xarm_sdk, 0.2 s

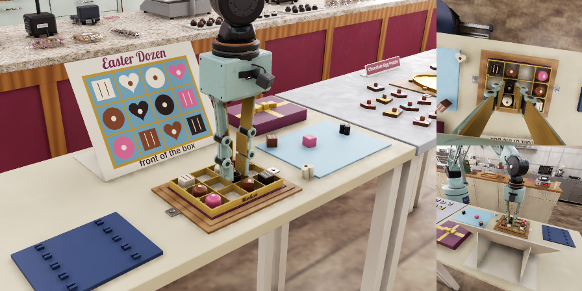R 900 -409 51, 0 0 -100, 100 -1 0, 29. Base. Camera 1464 247 503, -56 -71 -42, -78 62 0
arm.set_servo_cartesian([899.5, -408.9, 51.1, -179.9, -0.1, 89.6])
arm.set_gripper_position(138)
base.move(0.0, 0.0, 0.0)

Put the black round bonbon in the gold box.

arm.set_servo_cartesian([899.6, -408.9, 51.1, -179.9, -0.1, 89.6])
arm.set_gripper_position(158)
base.move(0.2, 0.1, 0.0)
